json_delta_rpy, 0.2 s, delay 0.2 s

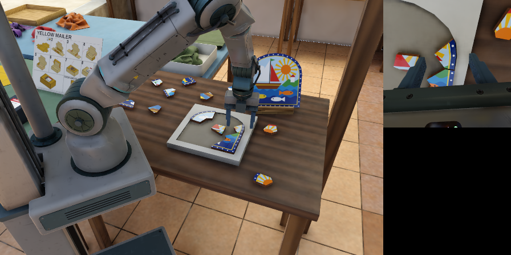R 538 45 53, 1 0 -100, 80 -60 1, 70. Base. Camera 65 -648 690, 30 73 -62, 91 -41 -3

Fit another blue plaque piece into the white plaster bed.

{"arm": {"position": {"x": -11.4, "y": -50.4, "z": -1.0}, "rotation": {"roll": 0.0, "pitch": -0.1, "yaw": -2.5}, "grip": 0.65}}
